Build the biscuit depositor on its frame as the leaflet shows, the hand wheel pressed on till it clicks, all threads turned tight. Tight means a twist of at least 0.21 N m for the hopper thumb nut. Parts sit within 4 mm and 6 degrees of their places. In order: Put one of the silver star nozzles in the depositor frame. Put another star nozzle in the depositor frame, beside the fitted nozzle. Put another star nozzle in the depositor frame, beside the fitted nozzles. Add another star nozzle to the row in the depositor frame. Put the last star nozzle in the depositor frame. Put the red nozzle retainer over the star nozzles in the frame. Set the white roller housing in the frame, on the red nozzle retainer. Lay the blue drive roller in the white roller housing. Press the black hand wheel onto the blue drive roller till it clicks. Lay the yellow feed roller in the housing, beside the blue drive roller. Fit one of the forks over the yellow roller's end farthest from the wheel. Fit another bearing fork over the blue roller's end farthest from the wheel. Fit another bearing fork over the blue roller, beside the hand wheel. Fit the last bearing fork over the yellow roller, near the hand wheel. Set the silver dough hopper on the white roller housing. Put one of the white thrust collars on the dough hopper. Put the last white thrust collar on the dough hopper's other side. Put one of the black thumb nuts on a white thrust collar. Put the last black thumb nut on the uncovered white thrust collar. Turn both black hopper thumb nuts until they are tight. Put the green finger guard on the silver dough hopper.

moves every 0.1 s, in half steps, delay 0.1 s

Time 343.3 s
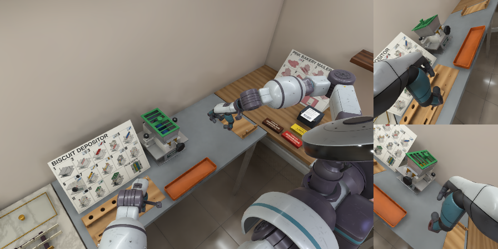C547 R550740474500600499421501561027t524525633i525591635m509555593e684679490 L464766379500600500507500400022t525471633i525413635m509446592e473700240

R412490508502538500500e376500521
R410490508502538500500e375496515
R411488510504536499500
R413490510502536500500
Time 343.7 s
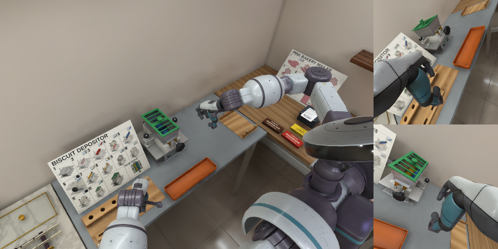C547 R532738475500600498440501580027t524525633i525591635m509555593e658679494 L464766379499600500507500400022t525471633i525413635m509446592e473700240

R412488508502536500500
R414488508502536500500e379496488
R412490508502536500500e382494482
R412490508502538500500e384496476
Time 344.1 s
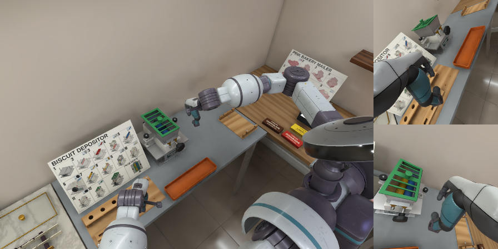C547 R513735477500600498463502593027t524525633i525591635m509555593e632680494 L464766379499600500507500400022t525471633i525413635m509446592e473700240

R412488508504538499500e387498469
R413490510504536501500e388498465
R413488510502536502500e391496458
R414490508502536500500
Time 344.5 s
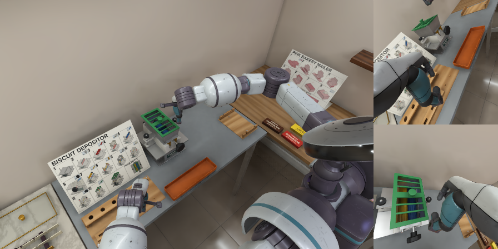C547 R492733479500600498494502600027t524525633i525591635m509555593e602679485 L464766379500600500507500400022t525471633i525413635m509446592e473700240

R414494508502536500500
R420506507502534500500e402488445
R446522505502522502500e436480462
R474528504504510501500e471490482
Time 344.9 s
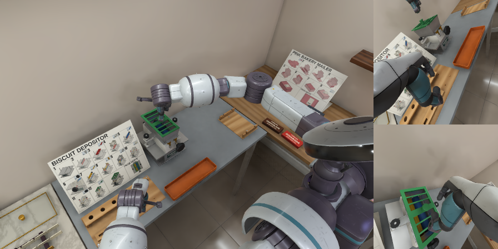C547 R476733481501600498517502599027t524525633i525591635m509555593e585678476 L464766379500600500507500400022t525471633i525413635m509446592e473700240

R497522505e493504495
Re502504500
R502498502500500502500
hold
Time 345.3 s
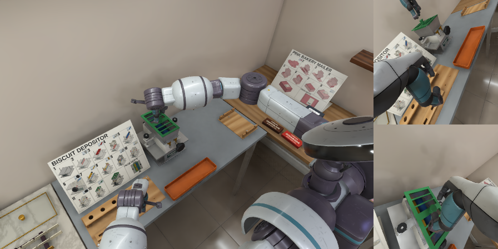C547 R473737481500600499521501598027t524525633i525591635m509555593e581677474 L464766379500600500507500400022t525471633i525413635m509446592e473700240

R498508498t500501500i500499500
R498516500500498500500t500502500i500498500
R500528500t500501500i500499500
R502536500
